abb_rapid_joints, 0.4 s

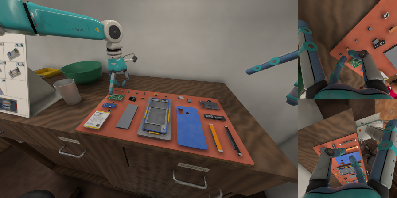R joints 67 62 -63 126 87 -91 -41, 362 -218 186, 1 1 -100, -46 89 0, 16, tips 0 -15 123, 96 0 109, 0 15 123, -96 0 109. L joints 64 39 -67 66 -104 81 -51, 553 250 56, 0 0 -100, 2 -100 0, 9, tips 0 11 123, 96 0 108, 0 -12 123, -95 0 110. Torso joints 608. Base. Camera 161 19 291, 78 18 -60, 22 -98 0
T_ROB_R: MoveAbsJ [67.4,61.6,-62.7,125.9,86.6,-90.8,-40.5], vmax, fine, tool0;
T_ROB_R: g_MoveTo 16.3;
T_ROB_R: Set_thumb [0.0,-14.9,123.1];
T_ROB_R: Set_index [96.0,0.0,108.8];
T_ROB_R: Set_middle [0.0,14.8,123.1];
T_ROB_R: Set_ring [-95.9,0.0,108.8];
T_ROB_L: MoveAbsJ [64.1,39.1,-66.6,66.5,-103.6,80.8,-50.8], vmax, fine, tool0;
T_ROB_L: g_MoveTo 9.4;
T_ROB_L: Set_thumb [0.0,11.2,123.1];
T_ROB_L: Set_index [96.4,0.0,108.4];
T_ROB_L: Set_middle [0.0,-11.6,123.3];
T_ROB_L: Set_ring [-94.9,0.0,109.8];
Set_torso [607.8];
Set_base [0.0,0.0,0.0];

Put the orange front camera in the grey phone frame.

T_ROB_R: g_MoveTo 16.1;
T_ROB_R: Set_thumb [0.0,-14.8,123.1];
T_ROB_R: Set_index [96.6,0.0,108.8];
T_ROB_R: Set_middle [0.0,14.3,123.6];
T_ROB_R: Set_ring [-96.5,0.0,108.8];
T_ROB_L: MoveAbsJ [63.9,38.7,-66.7,65.9,-103.8,80.4,-50.5], vmax, fine, tool0;
T_ROB_L: g_MoveTo 9.1;
T_ROB_L: Set_thumb [0.0,11.0,123.0];
T_ROB_L: Set_index [96.2,0.0,107.9];
T_ROB_L: Set_middle [0.0,-11.0,123.0];
T_ROB_L: Set_ring [-96.6,0.0,108.2];
